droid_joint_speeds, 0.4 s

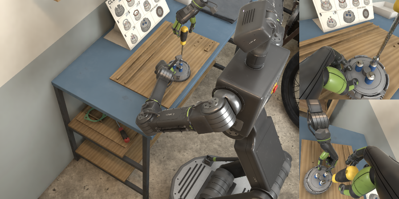R joints 117 73 -112 116 107 -54 -16, 424 -244 275, 1 -1 -100, 57 82 0, 49, tips 15 15 125, 24 78 125, 6 79 125, -10 40 66, -21 39 59. L joints 52 11 -84 85 -146 35 -101, 442 -182 57, -21 -61 -76, -94 33 0, 11, tips 18 -28 124, 17 -64 125, 7 -44 73, -10 -41 65, -21 -39 59. Torso joints 466. Base. Camera -167 980 1434, 34 -53 -78, -84 -55 1

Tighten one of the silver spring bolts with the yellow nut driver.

[-0.46, -0.28, 0.46, -0.56, 0.73, -0.66, -1.61, 0.64, 0.000, 0.022, 0.000, 0.000, -0.023, 0.000, 0.000, -0.024, 0.000, 0.000, 0.000, 0.000, 0.000, 0.000, 0.000, 0.00, 0.00, 0.00, 0.01, -0.01, 0.01, 0.01, 0.86, 0.000, 0.000, 0.000, 0.000, 0.000, 0.000, 0.000, 0.000, 0.000, 0.000, 0.000, 0.000, 0.000, 0.000, 0.000, -0.001, 0.000, 0.000, 0.000]
